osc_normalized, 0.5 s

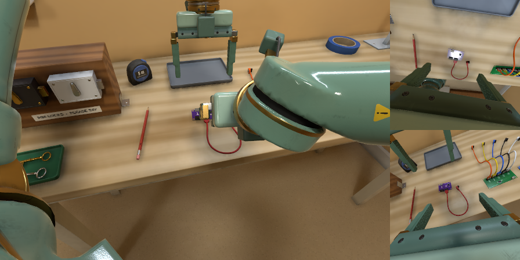R 492 183 116, 51 49 -70, 69 -72 0, 110. L 560 312 124, -18 -19 -97, 70 -71 0, 110. Camera 216 51 384, 52 44 -73, 64 -77 0

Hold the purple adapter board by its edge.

[0.000, -0.002, -0.002, 0.000, 0.000, 0.000, -1.00, -0.037, -0.028, -0.261, 0.000, 0.000, 0.000, -0.27]
